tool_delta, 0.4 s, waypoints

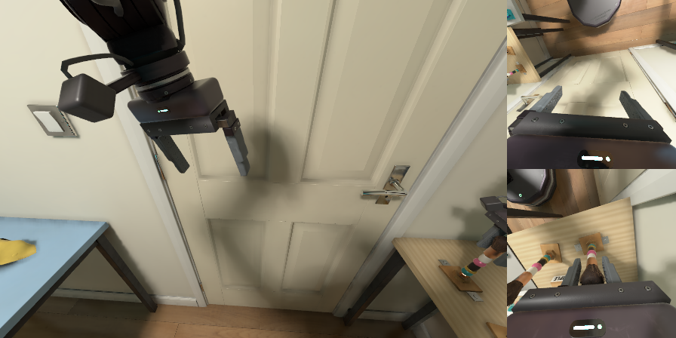R 612 412 251, 0 100 0, 24 0 97, 39. L -71 143 238, 23 96 16, -93 17 32, 110. Base. Camera 549, 0 53 85, 100 0 0

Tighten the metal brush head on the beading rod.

R500500500500500500485 B500500500
